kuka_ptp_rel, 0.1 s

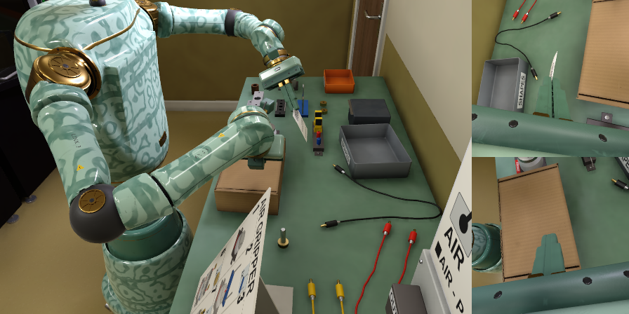R joints 60 54 -55 108 -105 83 -68, 460 -162 140, 3 64 -76, 100 -4 0, 0. L joints 82 36 -78 106 -127 63 -48, 533 27 178, 36 -58 -73, -88 4 -47, 0. Torso joints 337. Base. Camera 528 -851 642, -15 80 -58, 99 13 -7

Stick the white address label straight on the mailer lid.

R: GRIP(0.5)
L: PTP_REL {A1 0.28, A2 -2.54, A3 -0.52, A4 1.08, A5 -1.67, A6 1.81, A7 3.52}
L: GRIP(0.4)
